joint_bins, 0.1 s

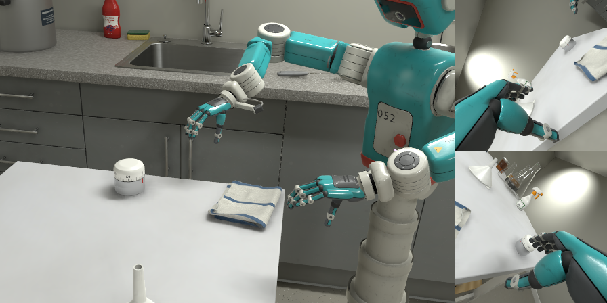R joints 112 66 -117 109 -144 36 -104, 442 -208 1016, 39 10 -91, 92 2 40, 57, tips 10 -3 82, 14 65 83, 3 65 83, -8 65 80, -18 65 70. L joints 119 48 -135 89 34 9 71, 467 128 1021, 38 -32 -87, -67 55 -50, 62, tips 10 6 82, 13 -65 84, 2 -68 83, -9 -68 81, -18 -67 68. Torso joints 380. Camera 996 592 1452, -55 -71 -43, -80 60 4

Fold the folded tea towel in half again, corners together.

done
